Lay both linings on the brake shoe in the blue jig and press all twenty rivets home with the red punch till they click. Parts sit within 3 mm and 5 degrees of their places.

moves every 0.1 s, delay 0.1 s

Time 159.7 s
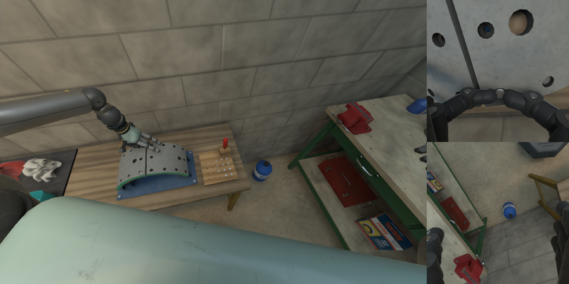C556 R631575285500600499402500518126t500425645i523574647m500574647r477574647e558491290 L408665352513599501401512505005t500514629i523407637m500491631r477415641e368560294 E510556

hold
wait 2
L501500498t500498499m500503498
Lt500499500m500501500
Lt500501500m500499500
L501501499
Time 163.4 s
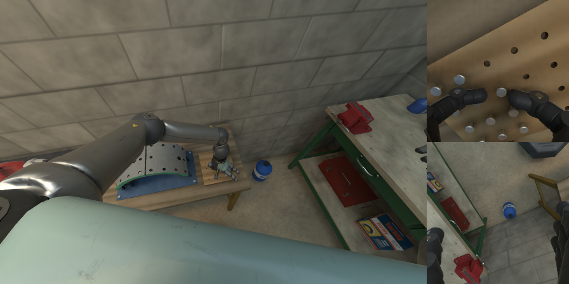C556 R631575285499600499402500518126t500425645i523574647m500574647r477574647e557491289 L506708337500600500405500532021t500520629i523397629m500481631r477400631e447593323 E510556

hold
L499499499
L498499499
L497499499
hold
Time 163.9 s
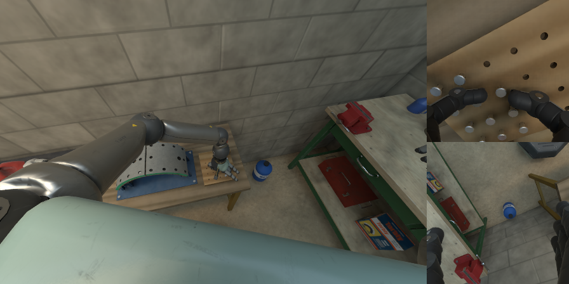C556 R631575285499600499402499518126t500425645i523574647m500574647r477574647e557491289 L505708337500600500405500532021t500520629i523397629m500481631r477400631e446593323 E510556

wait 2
L499500499t500497500m500504500r500497498
L498501499500501500500t500495500m500505500
Lm500505500
Lt500496500m500505500
Lt500497500m500505500
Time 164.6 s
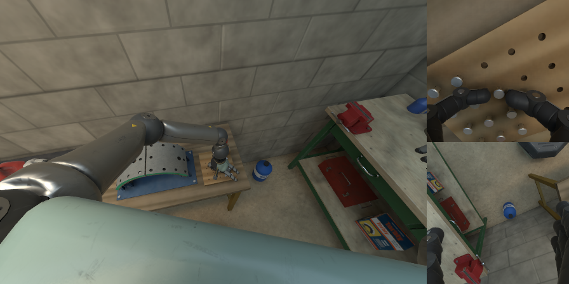C556 R631575285499600499402499518126t500425645i523574647m500574647r477574647e557491289 L505708337500600500406500533013t500516629i523397629m500486631r477398629e446593323 E510556

Lt500497500m500505500
Lt500496500m500505500
Lt500500499i500501501m500502499
L499499500t500499498i500504504m500505497r500504503
L499498499i500506505m500505496r500506505
